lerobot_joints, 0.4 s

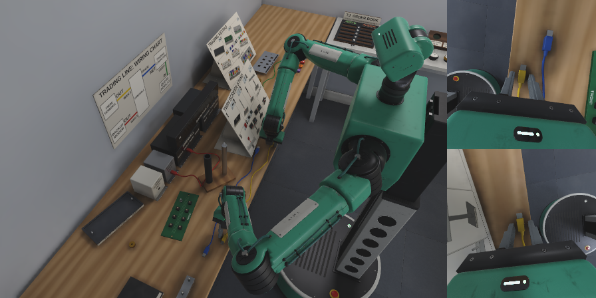R joints 84 26 -124 113 -111 79 4, 430 -163 15, 1 -33 -94, -100 -1 0, 30. L joints 68 63 -104 116 54 -82 152, 436 387 15, 1 33 -94, 100 -2 0, 30. Torso joints 677. Base. Camera 192 919 1192, 28 -60 -75, -91 -42 -1
{"right_j1.pos": 84.1, "right_j2.pos": 25.7, "right_j3.pos": -124.1, "right_j4.pos": 113.0, "right_j5.pos": -110.6, "right_j6.pos": 78.7, "right_j7.pos": 3.8, "right_grip.pos": 27, "left_j1.pos": 67.8, "left_j2.pos": 62.9, "left_j3.pos": -104.3, "left_j4.pos": 116.1, "left_j5.pos": 53.9, "left_j6.pos": -81.8, "left_j7.pos": 151.9, "left_grip.pos": 27, "t1.pos": 676.8, "forward.pos": 0.0, "left.pos": 0.0, "turn_left.pos": 0.0}

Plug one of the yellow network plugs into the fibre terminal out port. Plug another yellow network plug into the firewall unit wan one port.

{"right_j1.pos": 84.0, "right_j2.pos": 25.8, "right_j3.pos": -124.2, "right_j4.pos": 112.8, "right_j5.pos": -110.6, "right_j6.pos": 78.6, "right_j7.pos": 3.6, "right_grip.pos": 0, "left_j1.pos": 67.6, "left_j2.pos": 63.0, "left_j3.pos": -104.3, "left_j4.pos": 115.9, "left_j5.pos": 53.8, "left_j6.pos": -81.0, "left_j7.pos": 151.8, "left_grip.pos": 0, "t1.pos": 676.1, "forward.pos": -0.1, "left.pos": 0.0, "turn_left.pos": 0.0}
